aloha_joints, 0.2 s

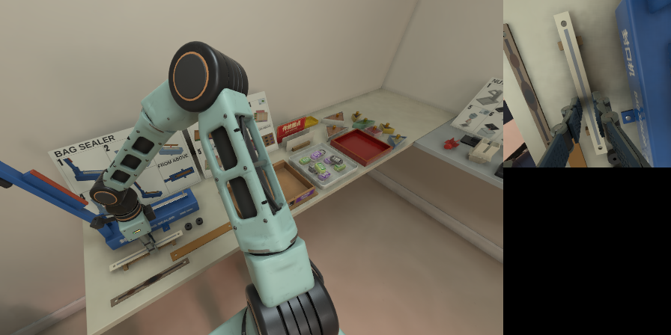R joints 11 42 46 114 -45 43 -28, 434 192 39, 1 0 -100, 100 0 1, 19. Torso joints 351. Base. Camera -10 90 673, 62 -40 -68, -54 -84 0
[0.194, 0.737, 0.804, 1.984, -0.784, 0.754, -0.490, 0.14, 0.351, 0.000, 0.000, 0.000]

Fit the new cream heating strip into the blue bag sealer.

[0.237, 0.689, 0.857, 1.972, -0.723, 0.812, -0.542, 0.00, 0.351, 0.000, 0.000, 0.000]
